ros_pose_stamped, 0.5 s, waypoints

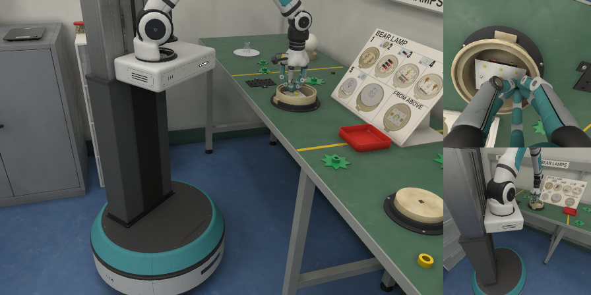R 420 372 851, 1 0 -100, -17 99 0, 9, tips 0 -12 147, 12 -4 147, 7 10 147, -7 10 147, -12 -4 147. Base. Camera 971 -931 1387, -48 71 -51, 82 57 2
pose: {position: {x: 0.4205, y: 0.3716, z: 0.8514}, orientation: {x: -0.083, y: 0.997, z: 0.002, w: 0.004}}
gripper: {position: 0.0088}
thumb: {thumb_x: 0.0000, thumb_y: -0.0125, thumb_z: 0.1467}
index: {index_x: 0.0117, index_y: -0.0043, index_z: 0.1469}
middle: {middle_x: 0.0074, middle_y: 0.0100, middle_z: 0.1467}
ring: {ring_x: -0.0071, ring_y: 0.0099, ring_z: 0.1470}
little: {little_x: -0.0117, little_y: -0.0040, little_z: 0.1466}
base: {forward: 0.0000, left: 0.0000, turn_left: 0.000}

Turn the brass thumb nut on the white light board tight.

pose: {position: {x: 0.4202, y: 0.3705, z: 0.8483}, orientation: {x: 0.428, y: 0.904, z: -0.001, w: 0.005}}
gripper: {position: 0.0061}
thumb: {thumb_x: 0.0000, thumb_y: -0.0120, thumb_z: 0.1459}
index: {index_x: 0.0108, index_y: -0.0024, index_z: 0.1465}
middle: {middle_x: 0.0056, middle_y: 0.0092, middle_z: 0.1464}
ring: {ring_x: -0.0062, ring_y: 0.0082, ring_z: 0.1463}
little: {little_x: -0.0114, little_y: -0.0039, little_z: 0.1465}
